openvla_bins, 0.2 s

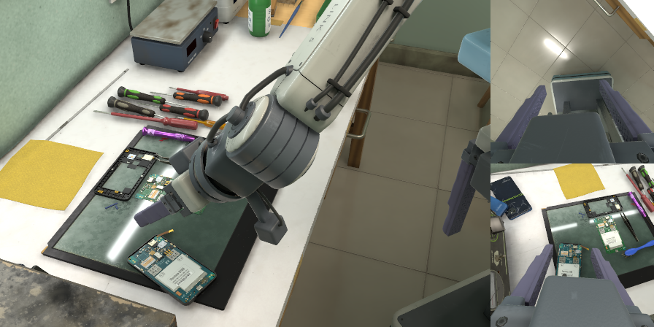R -101 49 676, -51 28 81, 64 -51 58, 57. L 238 90 541, 1 75 66, -43 -59 68, 80. Camera 1382, -1 -75 -66

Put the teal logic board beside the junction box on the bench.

128 139 137 128 128 128 182 128 139 138 128 128 128 255
